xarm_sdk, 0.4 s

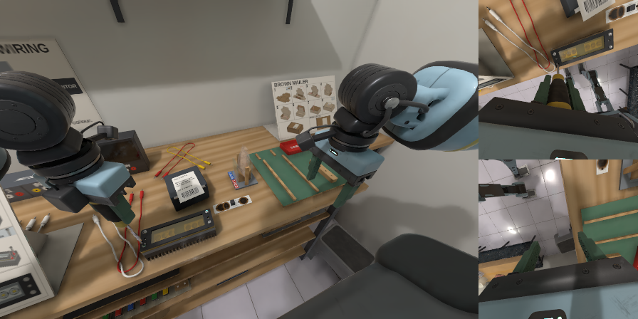R 349 -301 191, -1 0 -100, 100 0 -1, 75. L 437 124 195, 0 -1 -100, -53 -85 1, 29. Base. Head -21 39. Camera 193 -31 472, 72 -28 -63, -36 -93 0
right.set_servo_cartesian([349.3, -300.9, 190.9, -179.6, -0.2, 90.0])
right.set_gripper_position(576)
left.set_servo_cartesian([436.8, 124.1, 194.7, 179.7, -0.1, -31.7])
left.set_gripper_position(222)
base.move(0.0, 0.0, 0.0)
head.move(-21.1, 39.2)

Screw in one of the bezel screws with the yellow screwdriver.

right.set_servo_cartesian([349.9, -300.6, 191.3, -179.4, -0.3, 90.1])
left.set_servo_cartesian([437.8, 125.7, 201.9, 179.7, -0.1, -0.5])
left.set_gripper_position(0)
base.move(0.0, -0.1, 0.0)
